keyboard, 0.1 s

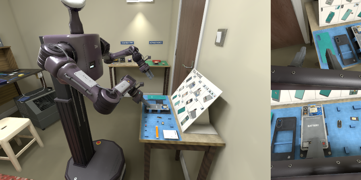R 84 487 798, 72 69 -7, -9 -1 -100, 0. L 134 368 1063, 59 77 -24, -37 0 -93, 50. Base. Camera 535, -1 42 91, 100 2 0

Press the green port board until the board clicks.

R> d2 r8 L> d1
